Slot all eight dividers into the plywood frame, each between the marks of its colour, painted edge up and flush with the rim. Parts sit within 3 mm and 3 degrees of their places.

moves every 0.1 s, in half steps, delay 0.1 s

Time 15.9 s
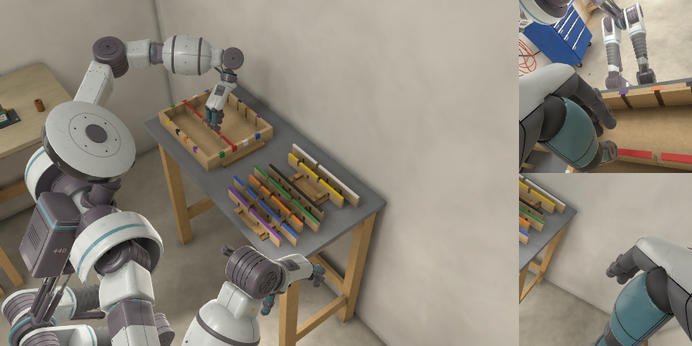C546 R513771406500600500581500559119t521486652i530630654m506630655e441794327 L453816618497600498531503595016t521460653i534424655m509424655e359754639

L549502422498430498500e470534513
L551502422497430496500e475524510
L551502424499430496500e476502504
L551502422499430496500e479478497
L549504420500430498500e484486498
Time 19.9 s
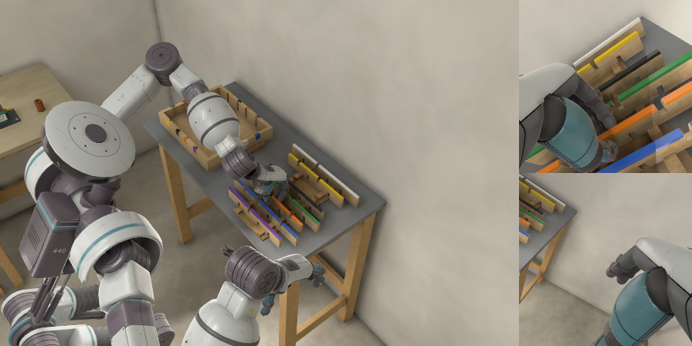C546 R513771406500600500581500559119t521486652i530630654m506630655e441794327 L505828533501600500420501440016t521460653i534424655m509424655e416740606

L500512500
L500510500
hold
hold
hold
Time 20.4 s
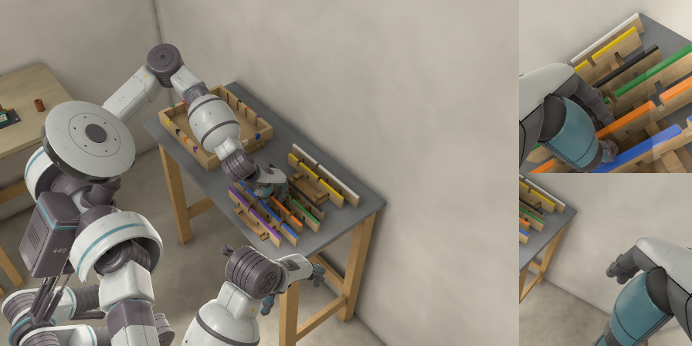C546 R513771406500600500581500559119t521486652i530630654m506630655e441794327 L505831533501600500420500440016t521460653i534424655m509424655e417742606

L505500503t500498501i500505500m500504500
L509500507t500496501i500507500m500505500
Lt500496500i500507499m500505499
L502500502t500494500i500507500m500505500
Lt500499500i500502500m500505500
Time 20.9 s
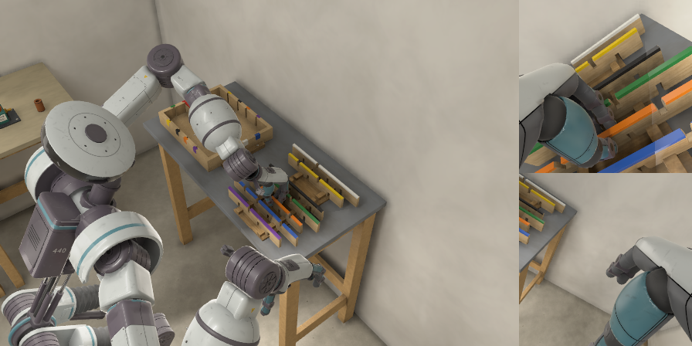C546 R513771406500600500581500559119t521486652i530630654m506630655e441794327 L506831534501600500420500440007t521457654i534430655m509429654e417742606

Lm500501500
Lt501487496i498507497m500504497
Lt503475491i497512495m499508495
Lt504467486i497517493m499513493
L500496500
